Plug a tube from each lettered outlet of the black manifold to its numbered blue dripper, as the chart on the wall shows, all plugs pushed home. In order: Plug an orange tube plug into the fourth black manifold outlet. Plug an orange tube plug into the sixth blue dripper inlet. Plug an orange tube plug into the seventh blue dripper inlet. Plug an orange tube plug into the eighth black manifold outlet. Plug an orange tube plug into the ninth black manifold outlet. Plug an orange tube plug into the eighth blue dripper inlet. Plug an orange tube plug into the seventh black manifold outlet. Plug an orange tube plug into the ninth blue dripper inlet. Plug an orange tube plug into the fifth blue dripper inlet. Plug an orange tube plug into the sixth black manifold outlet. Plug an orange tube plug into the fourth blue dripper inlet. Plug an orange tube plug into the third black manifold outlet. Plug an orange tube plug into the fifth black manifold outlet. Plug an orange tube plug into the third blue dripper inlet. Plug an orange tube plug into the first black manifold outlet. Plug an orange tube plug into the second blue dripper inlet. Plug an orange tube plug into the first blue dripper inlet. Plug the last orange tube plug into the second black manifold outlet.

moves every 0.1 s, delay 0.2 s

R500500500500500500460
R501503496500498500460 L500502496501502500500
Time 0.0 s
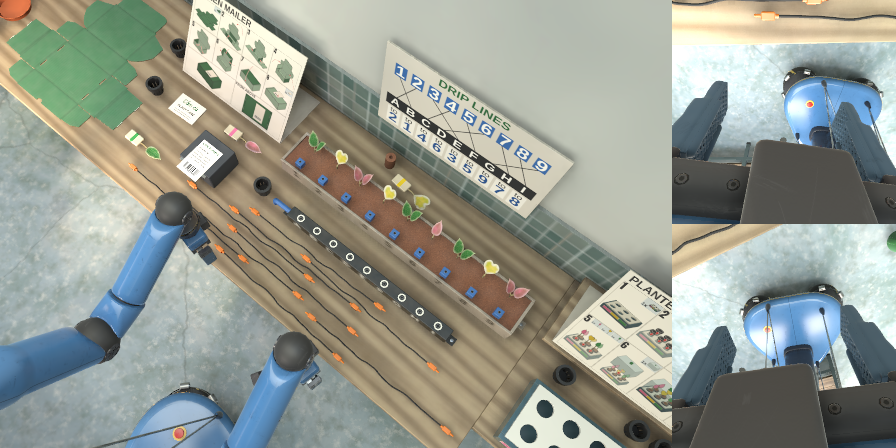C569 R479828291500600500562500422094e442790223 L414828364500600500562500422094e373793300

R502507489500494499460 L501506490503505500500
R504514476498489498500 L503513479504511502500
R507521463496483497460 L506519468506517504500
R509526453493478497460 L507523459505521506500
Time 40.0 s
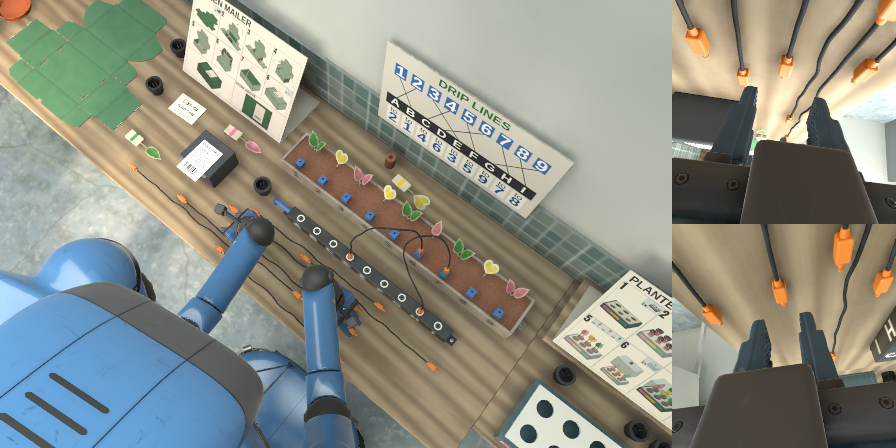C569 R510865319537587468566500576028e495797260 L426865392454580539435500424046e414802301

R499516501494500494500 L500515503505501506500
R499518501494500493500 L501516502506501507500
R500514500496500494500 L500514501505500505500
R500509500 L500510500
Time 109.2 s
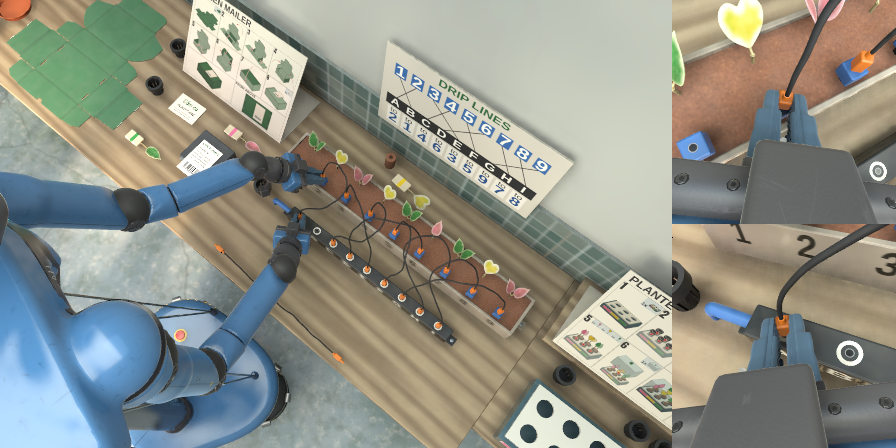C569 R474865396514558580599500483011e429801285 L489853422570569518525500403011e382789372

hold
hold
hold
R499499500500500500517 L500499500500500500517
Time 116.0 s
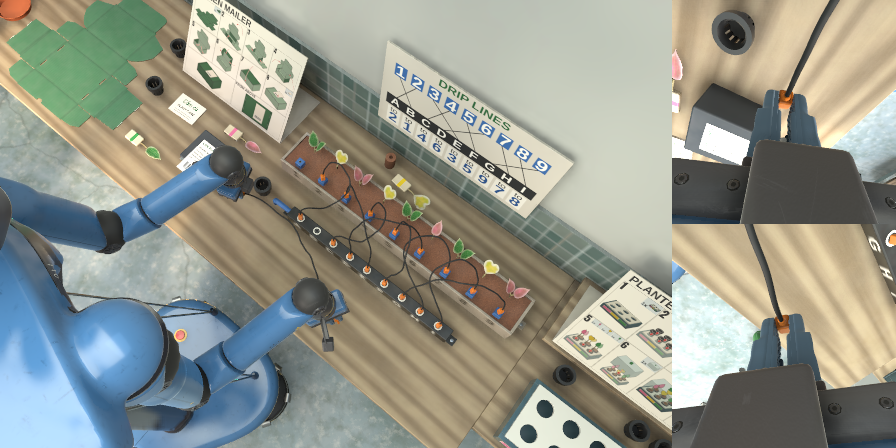C569 R498833325519598509593479529011e423802278 L439836409504600509464510407011e370796364

R491498556522513505500 L536487536492492478500
R489508559522513504500 L536495533493492479500
R488517559521514504500 L533503527494492480500
R487525557519514504500 L530509522495492482500
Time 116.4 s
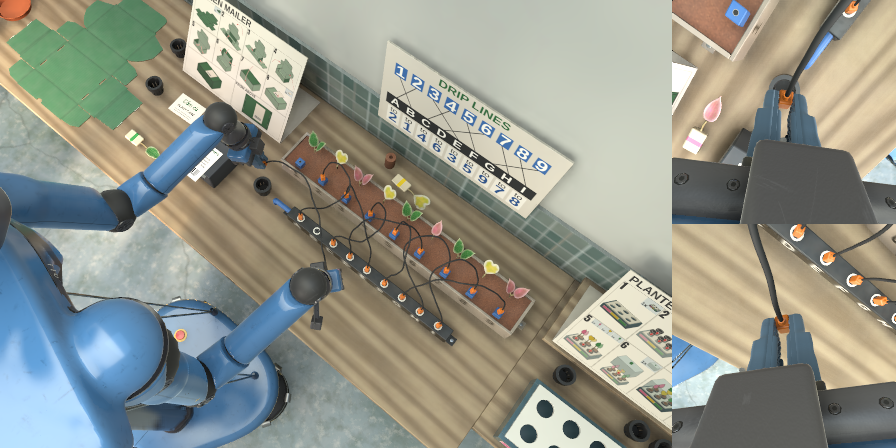C569 R495831346517593534598480506011e425802279 L452830423532595499477507403011e373793373

R487531554518513504500 L527516517496492483500
R487535550517513504500 L525521513496492484500
R488537545516513505500 L521524509497493485500
R489536539515512505500 L517524506497494486500
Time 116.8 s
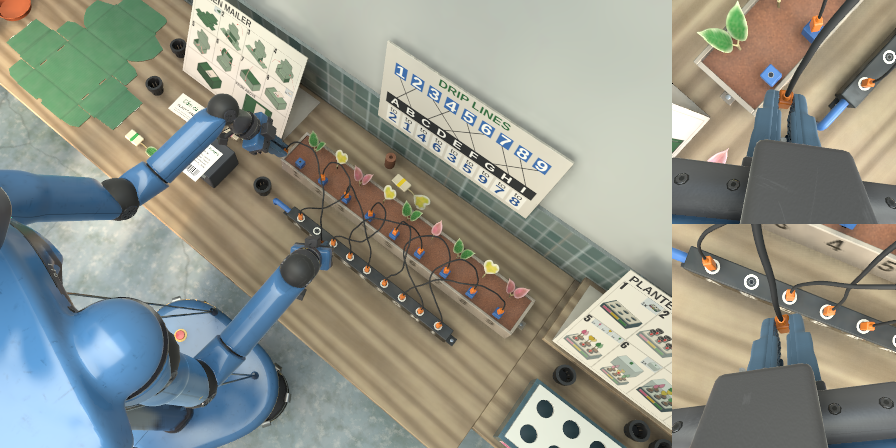C569 R490842370521581554597488481011e425802278 L465835433556583497491503400011e375791379

R491528529512509504500 L512520503498495490500
R494518517507505502500 L507514501499496494500
R497509507503502501500 L503508498499498497500
R499504501501501500500 L500503498
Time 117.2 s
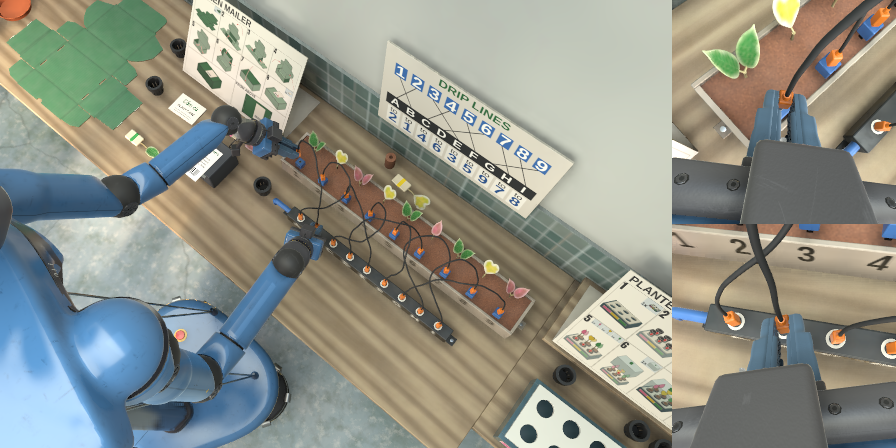C569 R486855386525571565593500464011e427802281 L472843436570571500500500400011e375790380

hold
hold
R499500500
hold
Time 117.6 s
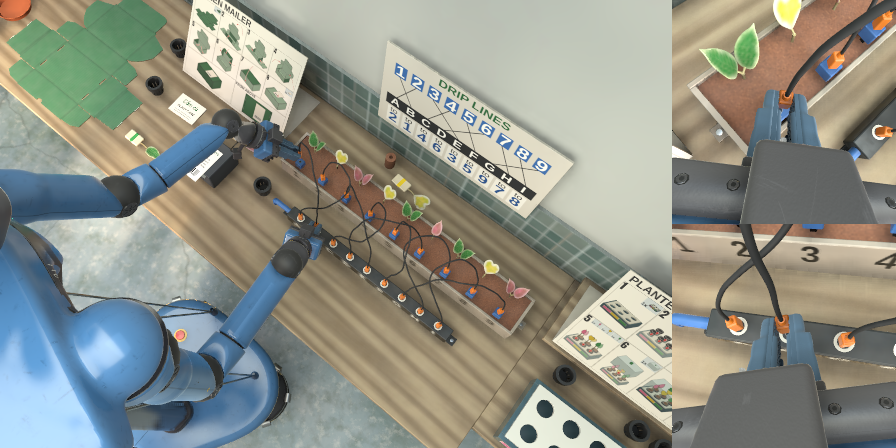C569 R485857387526570566593501463011e427802282 L473845436571570500501499400011e375790380

R500501500
R500505500 L499505499
R500509500 L499510499
R500510500 L500510500
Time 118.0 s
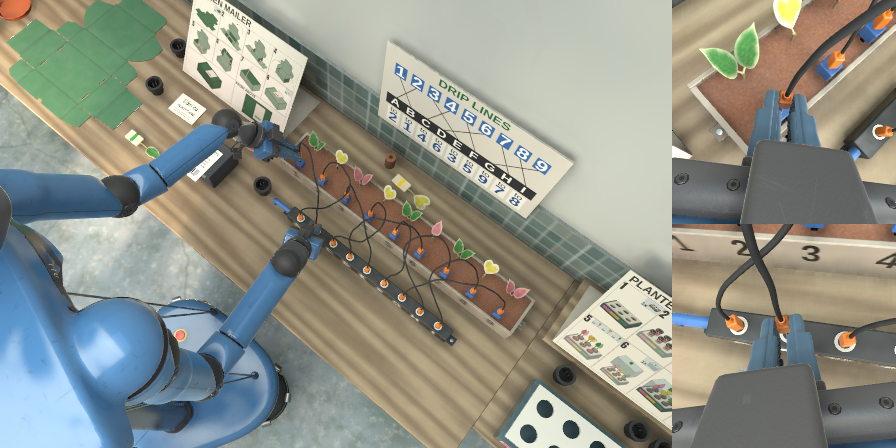C569 R485857387526570566593500463011e427802282 L473845436571570500501499400011e375790380

R500509500 L500508500
R500507500 L500507500
R500507500 L500507500
R500509499 L500509500
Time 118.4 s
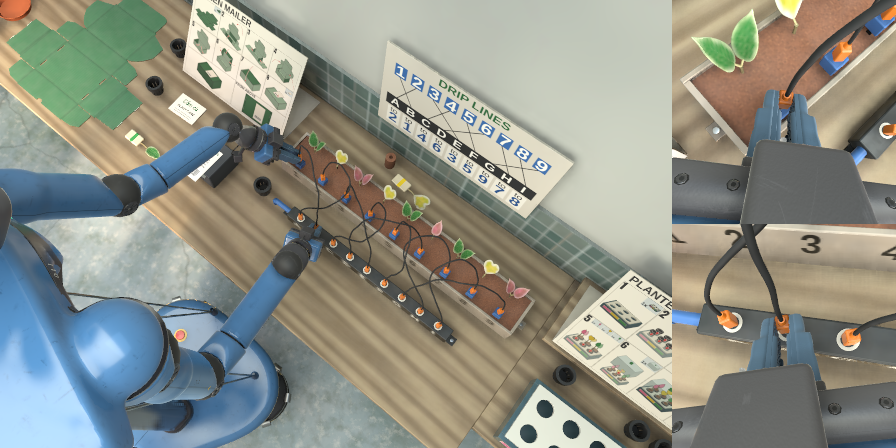C569 R485862387526570566593500463011e428802283 L472850436571570500501499400011e376789381

R499512500 L500512499
R500515500 L500515500
R500516500 L500516500
R500516500 L500516499
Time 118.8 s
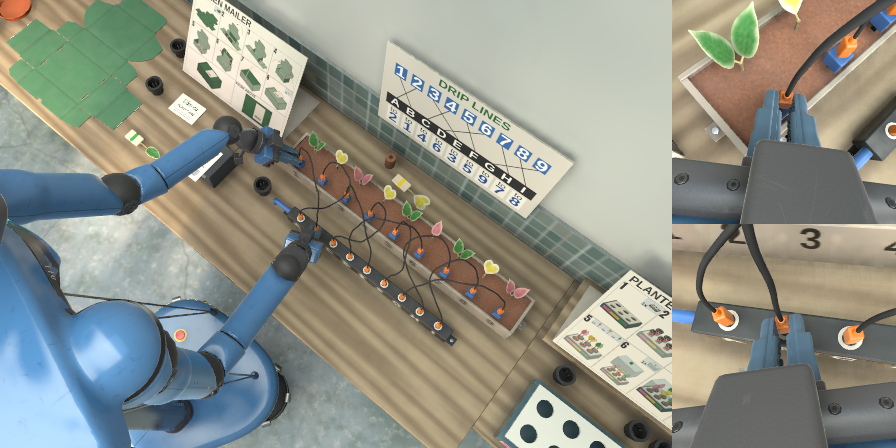C569 R485864387527569567593500463011e428801283 L472852436572569501501500400011e376789382

R499511500 L500511499
R499505500 L500505499
R500500500 L500500499
R500499500 L500499499500501502500
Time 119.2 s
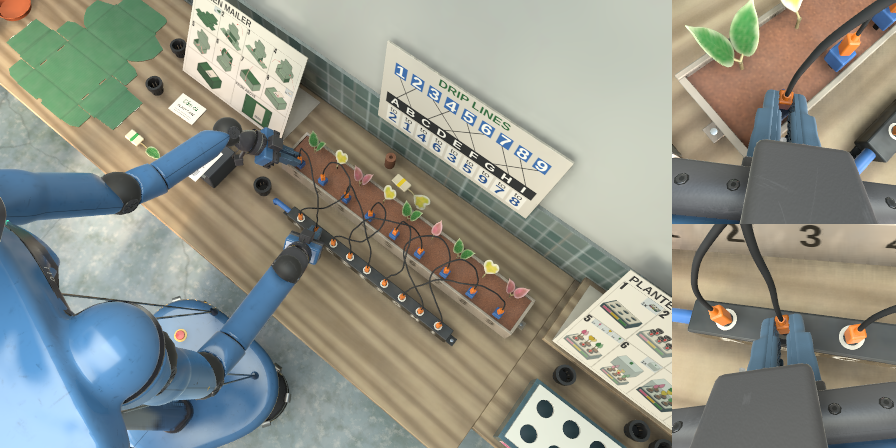C569 R485865387527568568593500463011e429801283 L472853436573569501501500400011e377788382

hold
L500499500500500500500
hold
hold
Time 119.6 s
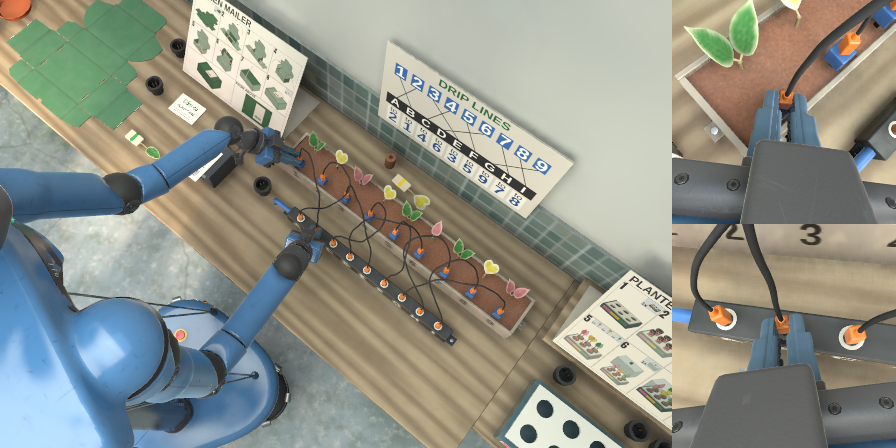C569 R485865387526570566593500463011e428802283 L473853436571570500500500400011e376789382

R499499500500500500517 L499499500500500500517
hold
hold
hold
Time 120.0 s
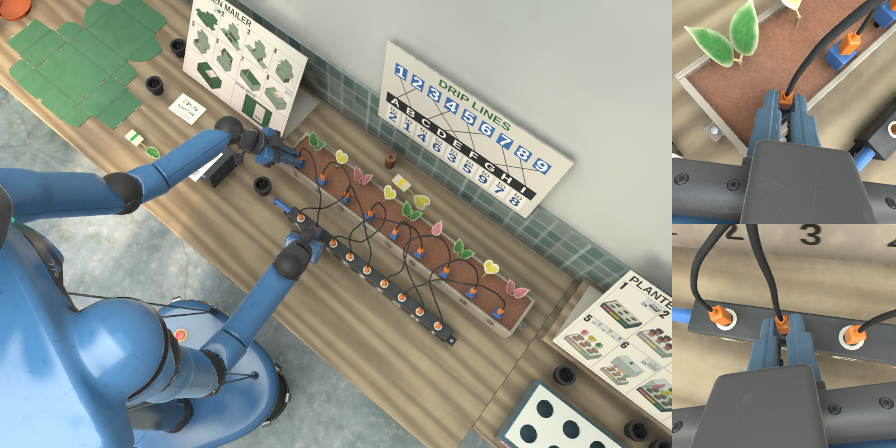C569 R485865387526570566593500463016e428802283 L473853436571570500500500400011e376789382

L500500499
hold
R500500499 L499500500
R499496495 L495496500
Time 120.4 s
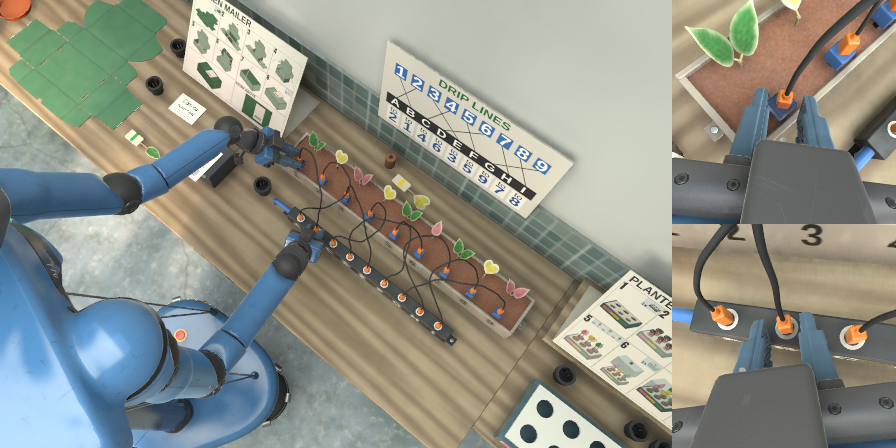C569 R485865387526570566593500463028e428802283 L472853436571570500500500400028e376789382

R496490490 L490490500
R492480481 L480479499
R489471473 L471471499
R487465468 L465466499
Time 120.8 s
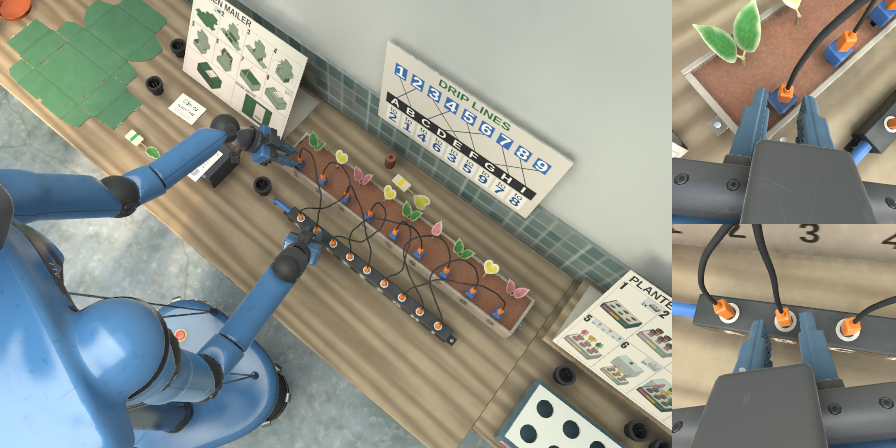C569 R484862384526570566593500463028e427802281 L469850436571570500500500400028e374790380

R487464467500500500540 L464465499500500500540
R490472474500500500540 L471472500500500500540
R494482483500500500540 L482482500499501500540
R498492492500500500540 L492492501499501500540
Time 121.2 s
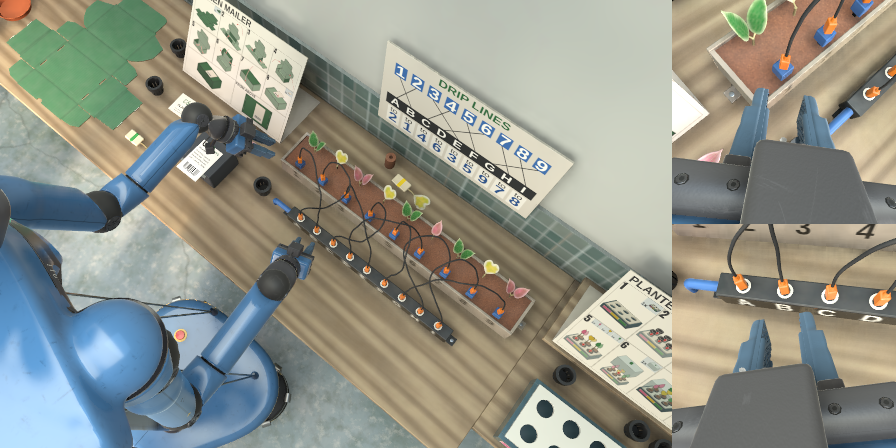C569 R478847370526570566593500463028e418800268 L454835436571570501501500400028e363796373

R500498498500500500540 L499498501500500500540
R500500501500500500540 L500500500500500500529
R500500500500500500535
hold
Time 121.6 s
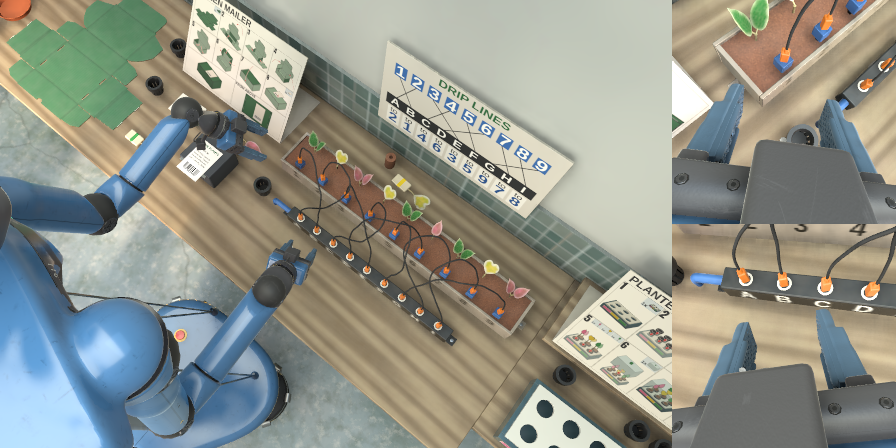C569 R477844367526570566593500463062e414799264 L451832436571570500500500400075e361797372

hold
hold
hold
hold
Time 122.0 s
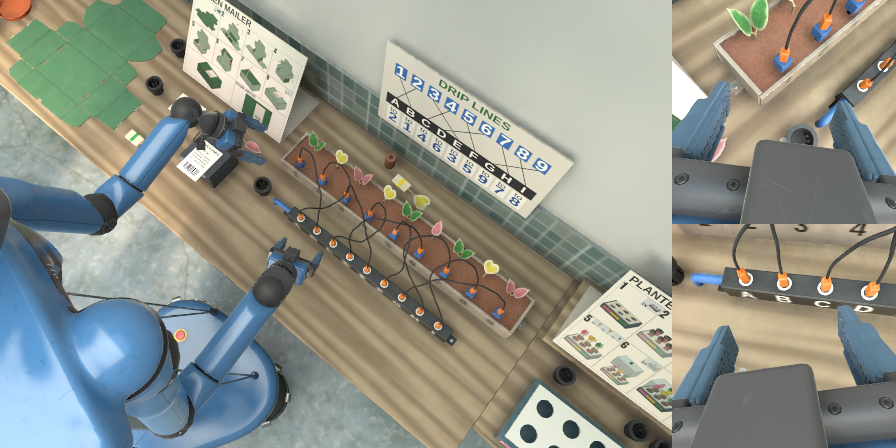C569 R477844367526570566593500463090e414799264 L451832436571570500500499400090e361797372

hold
hold
L500500500
hold
